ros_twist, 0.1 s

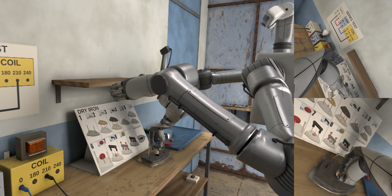R 502 238 65, 0 -1 -100, 99 -11 0, 15, tips 16 33 134, 26 64 135, 7 66 135, -11 46 60. L 412 514 391, 81 -59 -8, -54 -78 31, 104, tips 9 10 133, 25 -112 135, 6 -113 135, -11 -113 131. Base. Camera -141 1058 448, 65 -75 -13, -75 -66 3

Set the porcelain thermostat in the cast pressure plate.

right_twist: {linear: {x: 0.000, y: 0.006, z: -0.025}, angular: {x: -0.04, y: 0.00, z: 0.00}}
right_gripper: {position: 0.001}
right_thumb: {thumb_x: 0.000, thumb_y: 0.000, thumb_z: 0.000}
right_index: {index_x: 0.000, index_y: 0.000, index_z: 0.000}
right_middle: {middle_x: 0.000, middle_y: 0.000, middle_z: 0.000}
right_ring: {ring_x: 0.000, ring_y: 0.000, ring_z: 0.000}
left_twist: {linear: {x: 0.000, y: 0.000, z: 0.000}, angular: {x: 0.00, y: 0.00, z: 0.00}}
left_gripper: {position: 0.104}
left_thumb: {thumb_x: 0.000, thumb_y: 0.000, thumb_z: 0.000}
left_index: {index_x: 0.000, index_y: 0.000, index_z: 0.000}
left_middle: {middle_x: 0.000, middle_y: 0.000, middle_z: 0.000}
left_ring: {ring_x: 0.000, ring_y: 0.000, ring_z: 0.000}
cmd_vel: {linear: {x: 0.000, y: 0.000}, angular: {z: 0.00}}
